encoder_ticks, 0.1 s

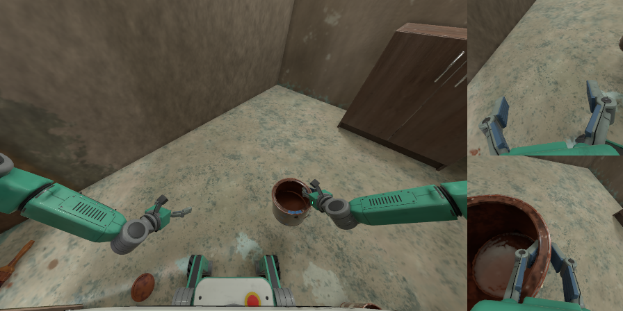R joints 71 51 48 106 -19 51 113, 487 -341 366, 77 7 -64, 22 -96 15, 9. L joints 76 43 35 120 -27 62 125, 405 240 393, 74 -27 -61, -34 -94 0, 116. Torso joints 15. Base. Head 0 48. Camera 120 -2 1017, 67 0 -75, 0 -100 0
2857,2630,2591,3251,1826,2626,3329,9,2918,2535,2445,3411,1740,2757,3469,116,15,0,0,2048,2049,2595

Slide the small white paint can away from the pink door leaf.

2859,2639,2595,3255,1821,2611,3340,1,2918,2534,2445,3410,1741,2756,3469,116,16,-28,7,2028,2050,2595
